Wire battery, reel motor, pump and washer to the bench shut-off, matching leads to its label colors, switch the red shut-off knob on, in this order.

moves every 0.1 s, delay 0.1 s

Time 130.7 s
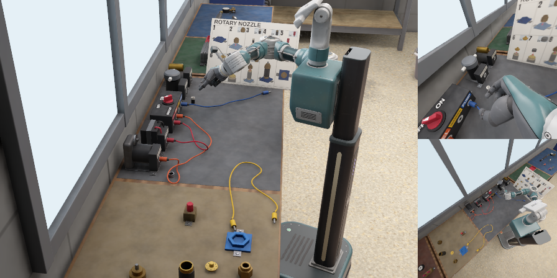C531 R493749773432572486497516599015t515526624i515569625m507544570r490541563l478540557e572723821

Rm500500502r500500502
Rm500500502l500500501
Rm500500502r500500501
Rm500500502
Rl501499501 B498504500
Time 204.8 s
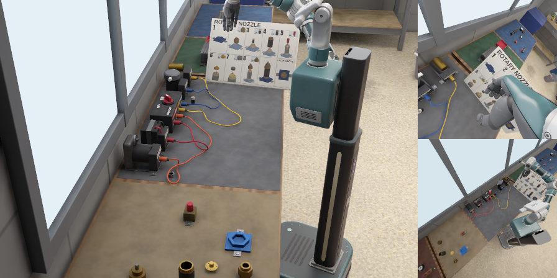C531 R524703838496595470492530595050t515515624i521579625m504579625r488580622l473582609e604681828

R540485555494510497500e517495500
R540487555494511498500e511496500
R541490554494511498500e505499500
R542495554493512498500e499501500
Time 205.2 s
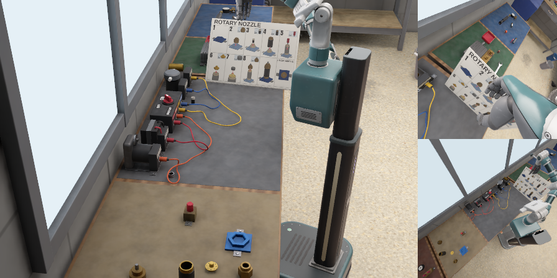C531 R539698860494592462506538592050t515515624i521579625m504579625r488580622l473582609e611679828

R543498554492512498500e490500498
R540504550494510499500e487502498
R535509542497506499500
R525510530
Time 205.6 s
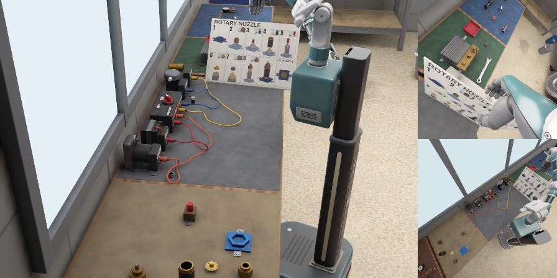C531 R555698882489588454520547586050t515515624i521579625m504579625r488580622l473582609e609679828

R517509519
R508506508501500500500
hold
hold
